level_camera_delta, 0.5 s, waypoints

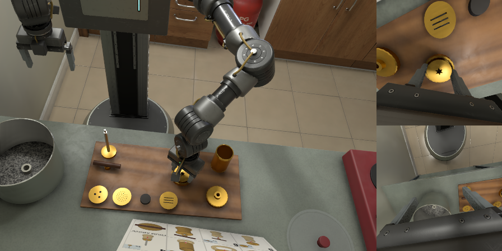R -320 694 651, 0 100 0, 100 0 2, 110. L 100 942 441, 0 100 0, -80 0 60, 57. Base. Camera 980, 11 82 56, 99 -13 0

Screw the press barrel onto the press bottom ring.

R507504497498505499500 L501492500500499499512 B500500500
